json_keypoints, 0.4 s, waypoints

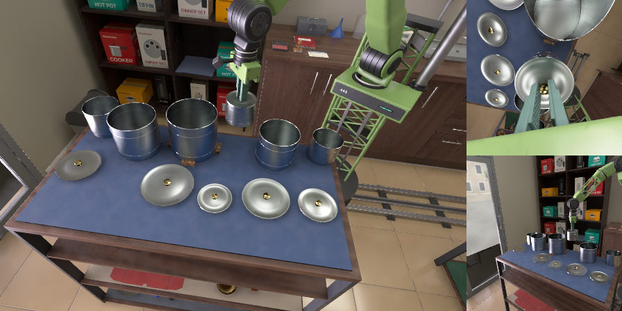R 813 -211 1158, 0 0 -100, -41 -91 0, 15. Base. Camera 1360 205 1610, -54 -43 -72, -66 74 6
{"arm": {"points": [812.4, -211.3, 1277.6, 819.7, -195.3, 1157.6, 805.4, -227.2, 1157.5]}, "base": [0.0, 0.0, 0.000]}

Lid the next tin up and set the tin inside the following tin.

{"arm": {"points": [798.0, -192.7, 1301.9, 802.1, -183.4, 1181.9, 794.1, -201.7, 1181.9]}, "base": [0.0, 0.1, 0.000]}
